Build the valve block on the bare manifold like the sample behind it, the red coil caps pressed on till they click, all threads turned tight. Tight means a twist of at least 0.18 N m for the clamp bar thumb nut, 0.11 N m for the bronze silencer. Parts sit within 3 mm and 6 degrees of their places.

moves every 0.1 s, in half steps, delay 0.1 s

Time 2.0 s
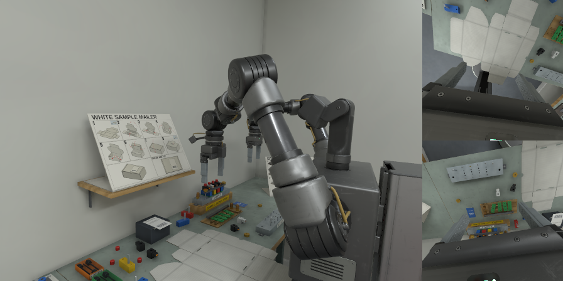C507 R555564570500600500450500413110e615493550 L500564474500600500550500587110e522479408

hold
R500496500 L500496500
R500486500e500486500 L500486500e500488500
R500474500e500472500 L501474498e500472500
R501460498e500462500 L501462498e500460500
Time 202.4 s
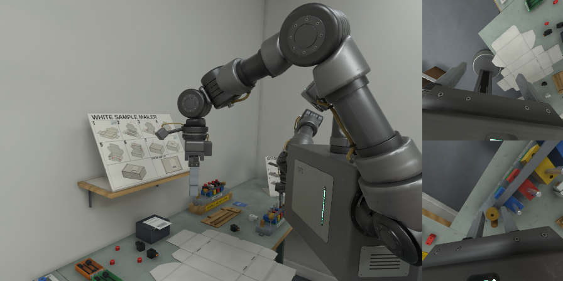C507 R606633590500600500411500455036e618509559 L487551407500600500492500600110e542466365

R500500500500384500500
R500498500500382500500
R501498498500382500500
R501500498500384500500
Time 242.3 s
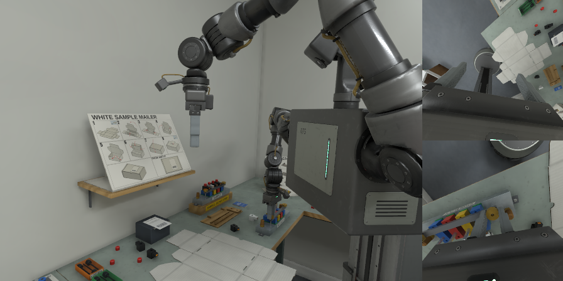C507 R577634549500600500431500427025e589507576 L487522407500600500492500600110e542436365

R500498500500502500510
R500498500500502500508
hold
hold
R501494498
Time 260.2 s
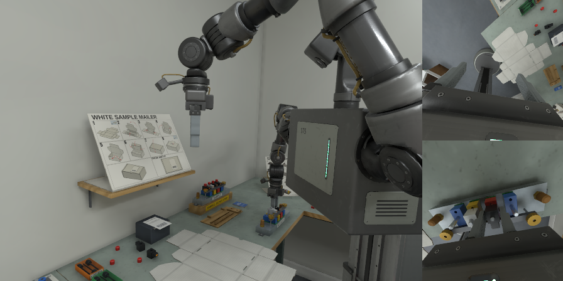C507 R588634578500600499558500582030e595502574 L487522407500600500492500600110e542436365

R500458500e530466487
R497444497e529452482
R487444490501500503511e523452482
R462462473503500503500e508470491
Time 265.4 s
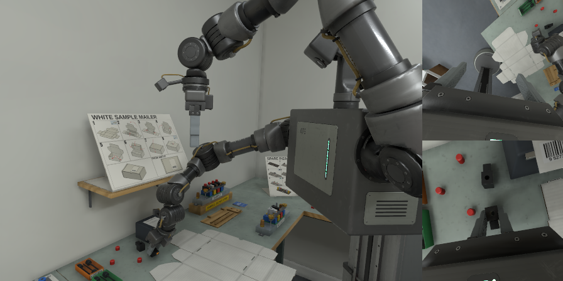C507 R441645488458586528557501582024e494548516 L487522407500600500492500600110e542436365

R565482581
R576490592
R584494593
R587494590
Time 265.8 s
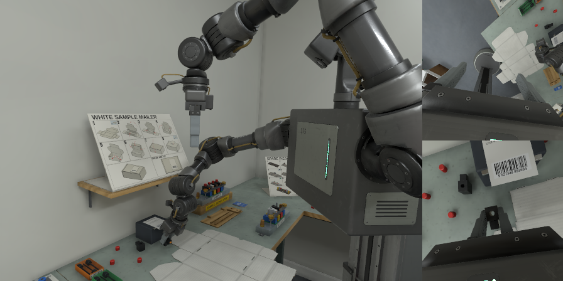C507 R456641505458586528558501582024e504545536 L487522407500600500492500600110e542436365

R590492585
R591492583
R594492580e581476579
R597492579
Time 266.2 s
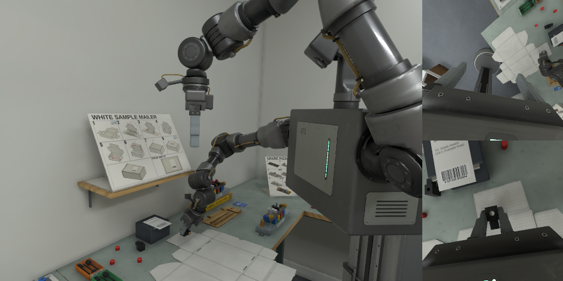C507 R475640522459586529558501582024e520540555 L487522407500600500492500600110e542436365

R599492573
R602494571
R603492564
R606492561
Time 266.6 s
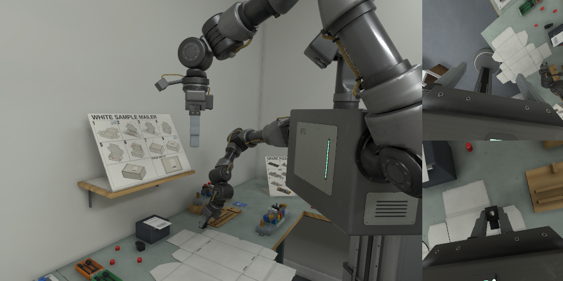C507 R495638538459586529558501582024e543535569 L487522407500600500492500600110e542437365

R607492560500500500500
R611494557
R611492550
R612492549
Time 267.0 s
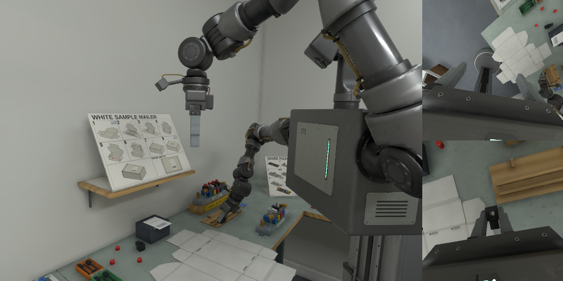C507 R519637550459587529558500582024e565527576 L487522407500600500492500600110e542437365

R614490545
R612492542
R606496537e508494501
R593502532
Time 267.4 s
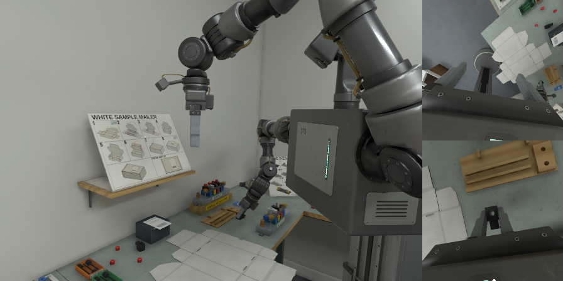C507 R543636559459587528558500582024e573522577 L487522407500600500492500600110e542436365

R564512519
R535520509
R514514504
hold
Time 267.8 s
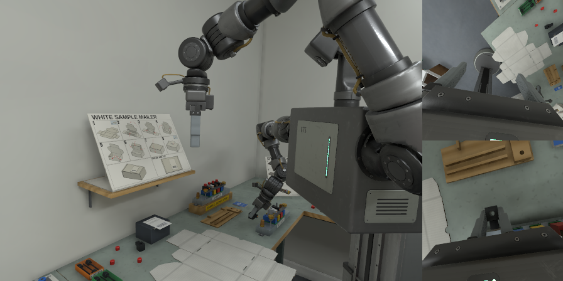C507 R555638562459587528557501582024e571527577 L487522407500600500492500600110e542436364

hold
R499500497
hold
R500496500 L500496500
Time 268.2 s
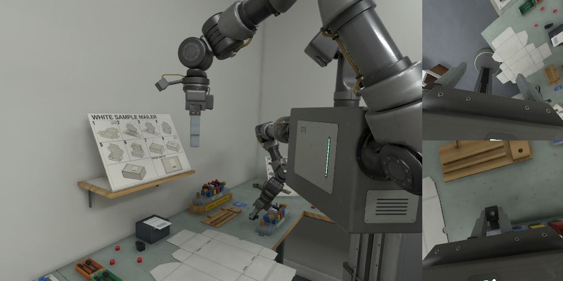C507 R555639562459587529558500582024e571527577 L487522407500600500492500600110e542436365

R500482500e500482500 L500482500e500482500
R500464500e500464500 L501464498e500464500
R500450500e502452501 L501452498e500454500
R501446498e504448502 L501448498e502454501
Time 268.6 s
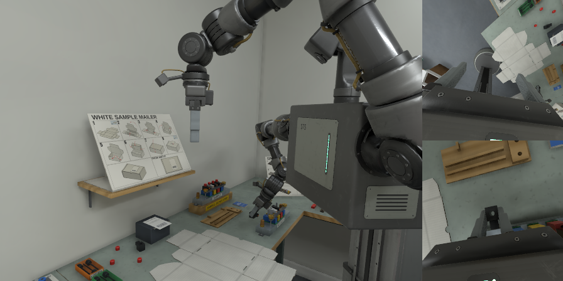C507 R555634562459587529558500582024e571520577 L487516407500600500492500600110e542430365

R501450498e504450502 L501450498e502456501
R500460500e498460499 L501460498e500458500
R500476500e492476499 L500478500e494466499
hold
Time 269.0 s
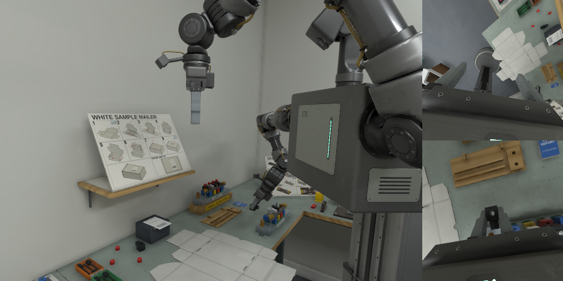C507 R555624562459587528558501582024e571512577 L487507407500600500492500600110e542421364

hold
hold
hold
hold
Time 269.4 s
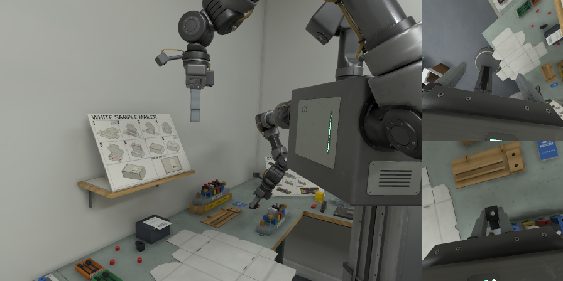C507 R555624562459587529558500582024e570512576 L487507407500600500492500600110e542421365

R518490510 L501498498
R539482526
R568482545
R589486561
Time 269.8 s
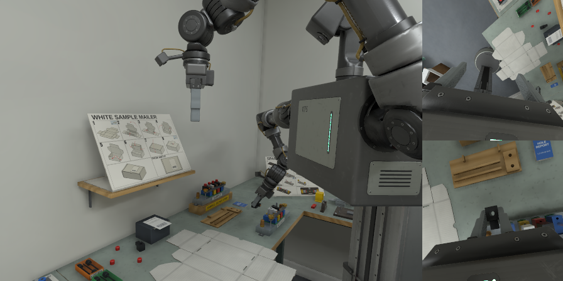C507 R560622566459587528558501582024e573510577 L487507407500600500492500600110e542421364

R601488568e512512498 Le500502500
R603488569e518522499
R612490573e525532498
R612492573e535540495
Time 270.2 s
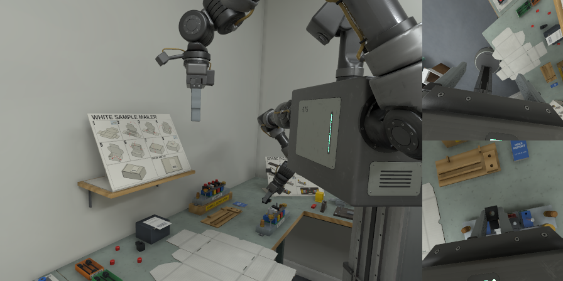C507 R578620578459587528558501582024e575513577 L487507407500600500492500600110e542421364

R583506551e535536495
R543518525503500499500
R518514510
hold
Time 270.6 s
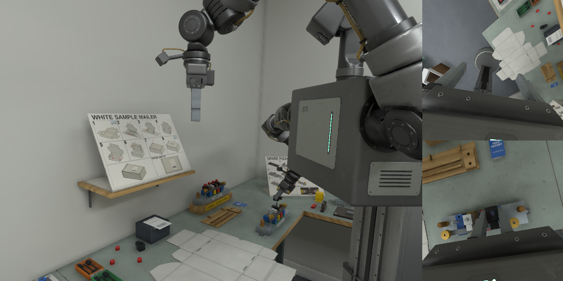C507 R593622587458586528557501582024e580520576 L487506407500600500492500600110e542421364

R501500498
hold
hold
hold
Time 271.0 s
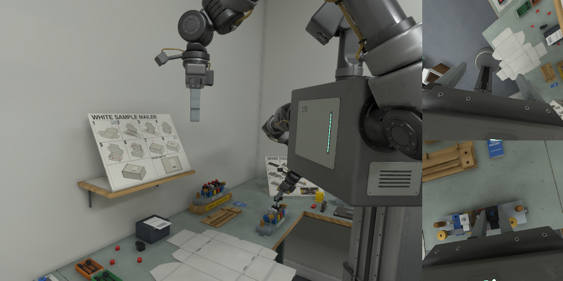C507 R593622587459587529557500582024e580520576 L487507407500600500492500600110e542421364

hold
R500498500
R500498500
hold
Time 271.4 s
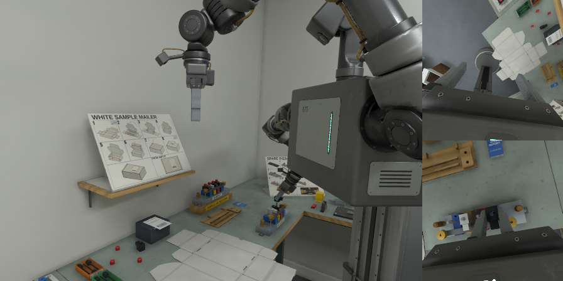C507 R593622587459587529557500582024e581520576 L487507407500600500492500600110e542421364

hold
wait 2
R500500500
R499504502
R499508502
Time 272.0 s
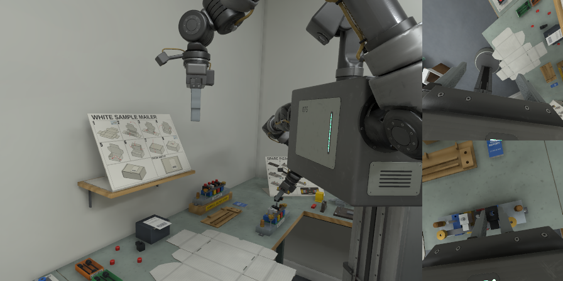C507 R593622587459587529557500582024e581520576 L487507407500600500492500600110e542421364

R500510500
R501510498
R501512498
R500512500
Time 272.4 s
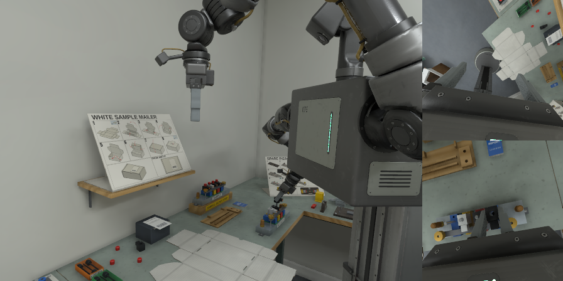C507 R593624588459587529557500582024e581522575 L487507407500600500492500600110e542421364

R500510500
R500510500
R501510498
R501510498
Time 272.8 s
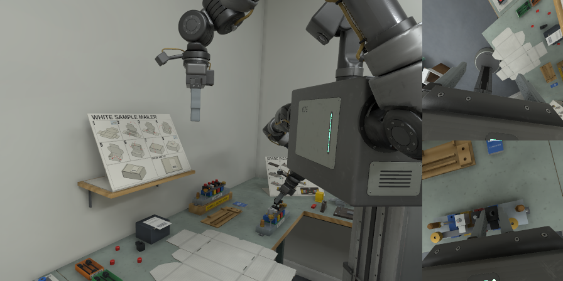C507 R593627588459587529557500582024e582523575 L487507407500600500492500600110e542421364

R500510500
R500512500
R500512500
R501512498
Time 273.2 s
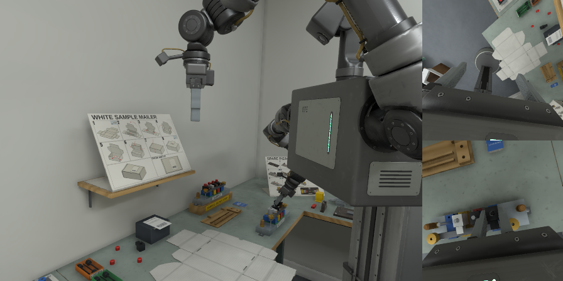C507 R593630588459587529557500582024e582525574 L487507407500600500492500600110e542421364

R501510498
R500510500
R500510500
R501510498
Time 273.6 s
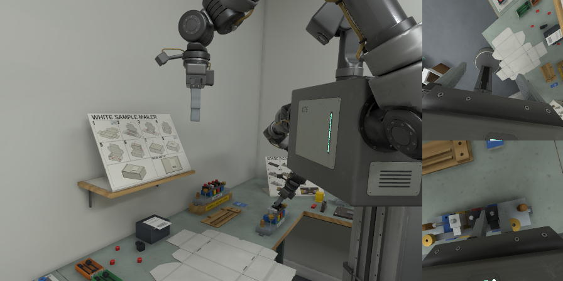C507 R593632588459587529557500582024e583527574 L487507407500600500492500600110e542421364

R501508498
hold
R500500500498500499500
hold
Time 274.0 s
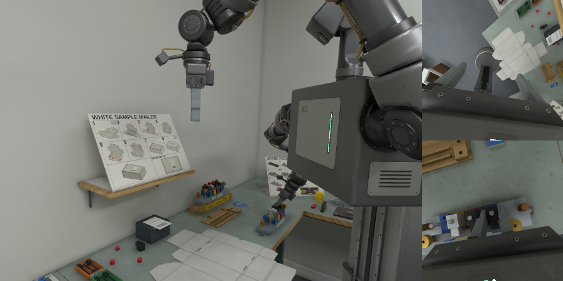C507 R593633588459586529557500582024e583528574 L487507407500600500492500600110e542421364

hold
R500500500500500500510
R500500500500500500506
hold
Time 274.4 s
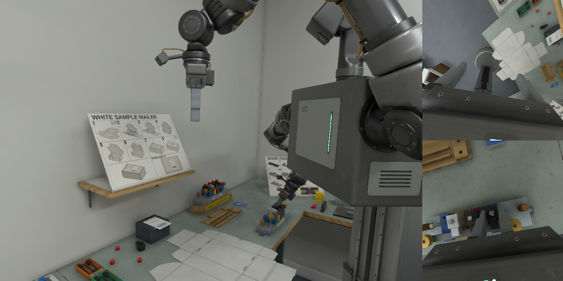C507 R593633588459587528557500582031e583527574 L487507407500600500492500600110e542421364

hold
R501498498
R509482493
R517466490
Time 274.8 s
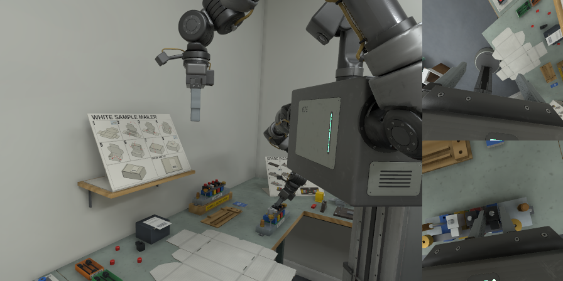C507 R593633587459587528557501582030e583527574 L487507407500600500492500600110e542421364

R519456486
R516454483500500500511
R493460475
R468472464501502503500
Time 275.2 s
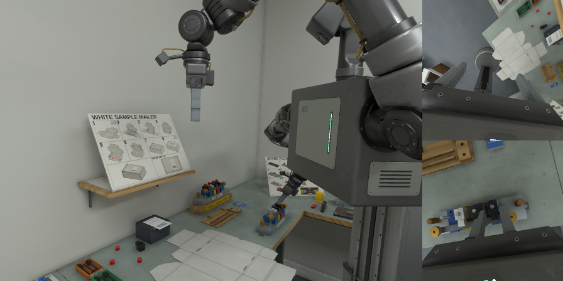C507 R597624584460587528558500582030e582522575 L487507407500600500492500600110e542421364

R439488445500506504500
R421498431498510506500
R409504423497514507500
R407506423497514507500
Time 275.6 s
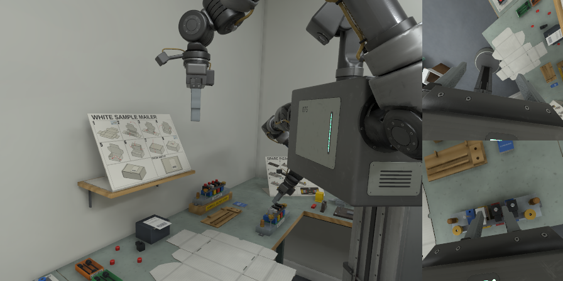C507 R583622572459586530562502578041e578519576 L487507407500600500492500600110e542421364

R407508423497514507500
R406508425494516508500
R404508426493518510500
R402508429493518510500e498546488
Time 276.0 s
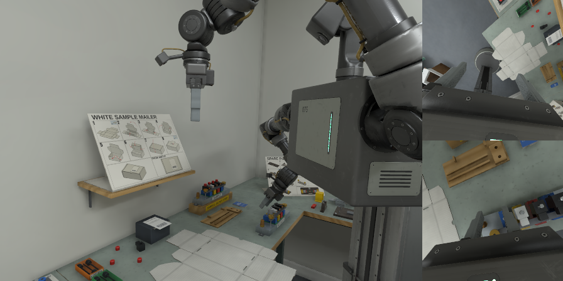C507 R563623557458584533570508571041e576525575 L487507407500600500492500600110e542421364

R400508428493520510500e509558484
R399508430493520510500e518570477
R399506432493520510500e528586466
R401506437493520510500e538602453
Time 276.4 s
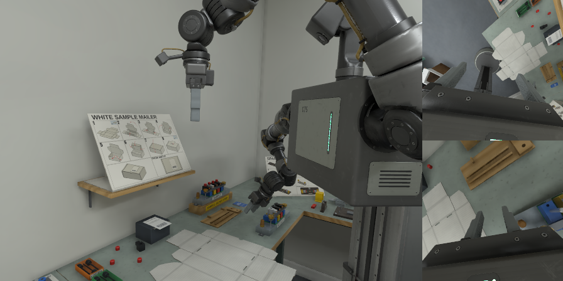C507 R542625542457583535579516559041e579540570 L487507407500600500492500600110e542421364

R410504446493518510500e541610440
R420504454496514509500e542616424
R423504456496512509500e555630393
R424504458496514509500e566648352
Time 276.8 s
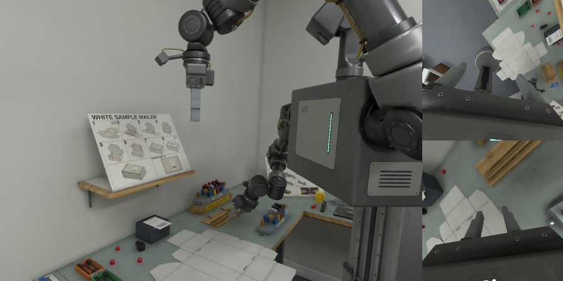C507 R524626531456582537584523549041e589564553 L487507407500600500492500600110e542421364

R428504465496514509500e556646315
R426504464498514510500e519628295
R412504457498516510500e469606286
R395504450497518512500e428576294
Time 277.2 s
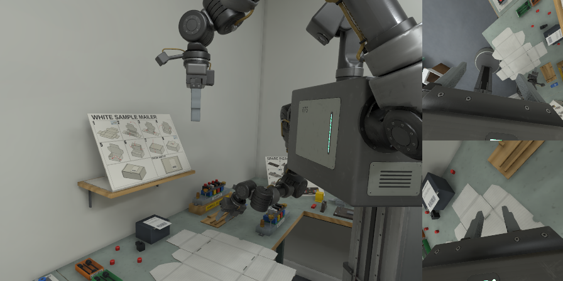C507 R508628523455581539587530539041e592591513 L487506407500600500492500600110e542421364

R385506448498516510500e408548314
R383508447499510508500e402522353
R384506450505502504500e399504411
R383502454511492500500e398494454
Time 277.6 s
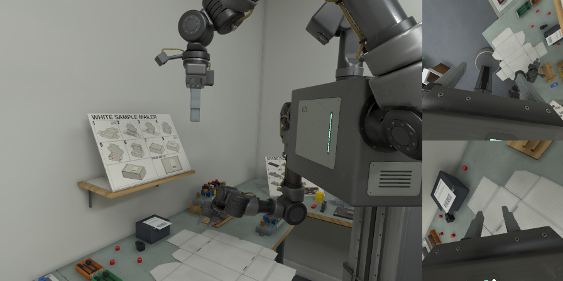C507 R485630512455579541589535530041e572597483 L487507407500600500492500600110e542421364

R381502457514486497500e397486481
R381504457516482494500e397480490
R382504460517478492500e397474501
R381504462517478490500e397468521
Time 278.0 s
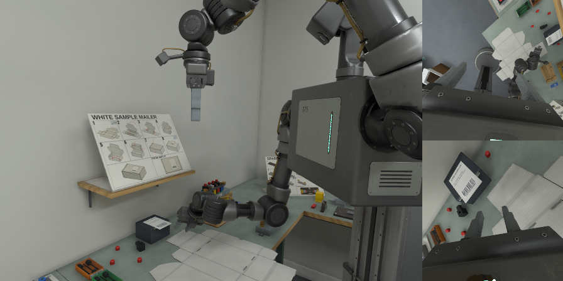C507 R461631504454577544586528542041e551593480 L487507407500600500492500600110e542421364

R382508464517478490500e396462533
R386516470517478490500e403456528
R405530478518476488500e422460503
R428540486516476487500
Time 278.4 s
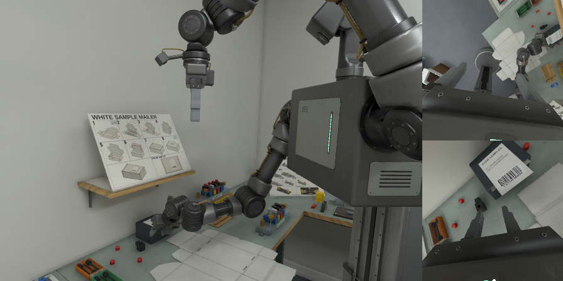C507 R437634497453575547580515558041e530585484 L487507407500600500492500600110e542421364

R456540490514474487500
R478530499514476489500
R494516504509484493500
hold
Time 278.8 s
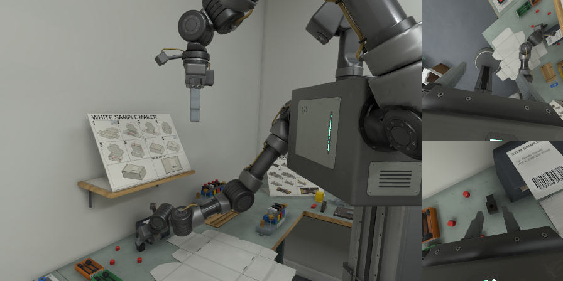C507 R429641495452574547571500571041e525582482 L487507407500600500492500600110e542421364

hold
hold
R498500499
hold
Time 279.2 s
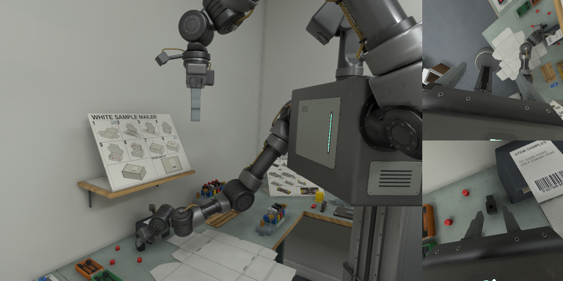C507 R429642496452574547570500572041e526582482 L487507407500600500492500600110e542421364

R497502501
R491512507
R484524513498500499500
R481528514
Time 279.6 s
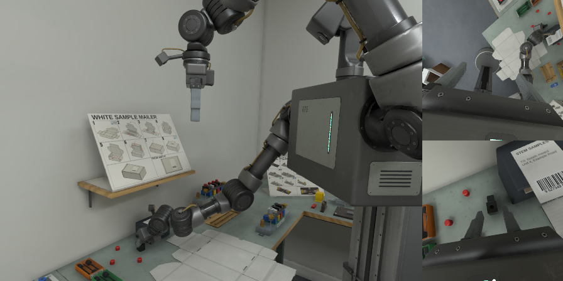C507 R428644497452574547570500572041e523580482 L487507407500600500492500600110e542421364

R484526513
R491516507
R497504503500500500477
hold
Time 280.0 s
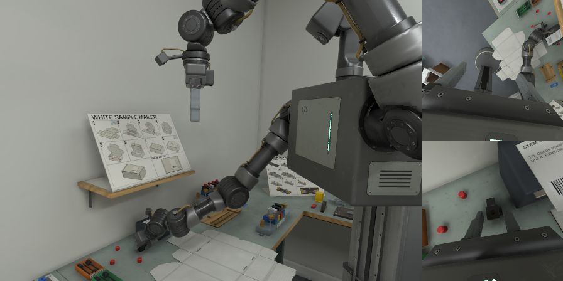C507 R425648499452575547570500572041e520578481 L487507407500600500492500600110e542421364

hold
hold
hold
hold
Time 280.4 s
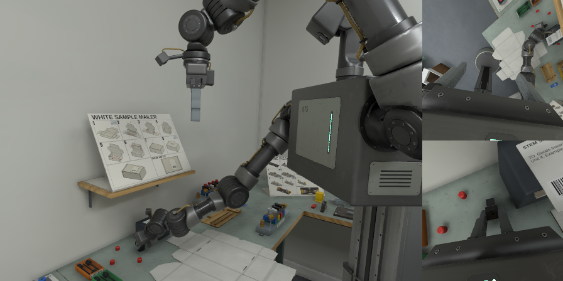C507 R425648499452574547570500572024e520578481 L487507407500600500492500600110e542421364

R503496497
R513480490499500502500
R526466485501496507500
R542456488502488525500
R558452497502482540500
